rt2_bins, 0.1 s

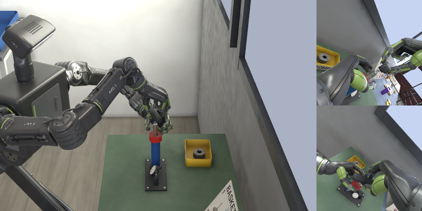R 470 132 251, 0 0 -100, 82 57 0, 16, tips 14 29 125, 27 58 125, 7 62 125, -10 43 56, -22 42 51. L 467 138 181, 25 -97 0, -97 -25 0, 37, tips 15 -20 125, 24 -73 126, 7 -70 126, -10 -40 66, -21 -39 59. Base. Camera 1056 -1135 1128, -35 78 -52, 91 41 0

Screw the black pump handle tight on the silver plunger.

0 128 128 126 128 128 128 252 128 127 129 128 130 128 128 128 128 128 128 128 128 128 128 128 128 128 128 128 128 214 128 125 128 128 131 128 128 129 128 128 128 128 128 128 128 128 128 128
